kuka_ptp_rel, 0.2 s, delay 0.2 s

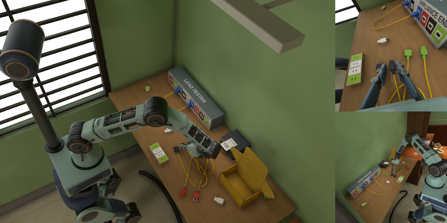R joints 32 56 -2 84 39 70 35, 512 -118 47, 2 67 -74, 100 -3 0, 31. Torso joints 360. Base. Camera -63 -806 1378, 35 54 -76, 85 -53 1

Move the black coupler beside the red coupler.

PTP_REL {A1 -0.05, A2 0.51, A3 0.06, A4 -0.35, A5 0.06, A6 -0.17, A7 -0.03}
GRIP(30.7)
